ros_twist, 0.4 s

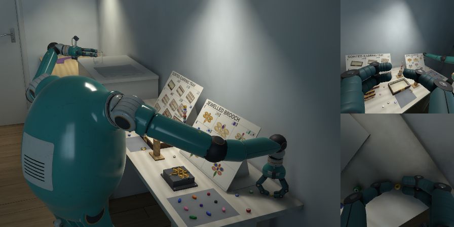R 421 -642 0, 1 0 -100, 35 -94 1, 17, tips 0 -17 130, 12 17 131, -12 16 132. L 471 410 436, 47 -88 -8, -88 -47 11, 21, tips 0 20 129, 12 -18 130, -12 -18 130. Base. Camera -928 -1115 846, 76 56 -34, 60 -80 2

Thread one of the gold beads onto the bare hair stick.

right_twist: {linear: {x: 0.001, y: 0.000, z: -0.008}, angular: {x: 0.00, y: 0.00, z: 0.00}}
right_gripper: {position: 0.018}
right_thumb: {thumb_x: 0.000, thumb_y: -0.003, thumb_z: -0.002}
right_index: {index_x: 0.000, index_y: 0.000, index_z: 0.000}
right_middle: {middle_x: 0.000, middle_y: 0.000, middle_z: 0.000}
left_twist: {linear: {x: 0.000, y: 0.000, z: 0.000}, angular: {x: 0.00, y: 0.00, z: 0.00}}
left_gripper: {position: 0.021}
left_thumb: {thumb_x: 0.000, thumb_y: 0.000, thumb_z: 0.000}
left_index: {index_x: 0.000, index_y: 0.000, index_z: 0.000}
left_middle: {middle_x: 0.000, middle_y: 0.000, middle_z: 0.000}
cmd_vel: {linear: {x: 0.000, y: 0.000}, angular: {z: 0.000}}
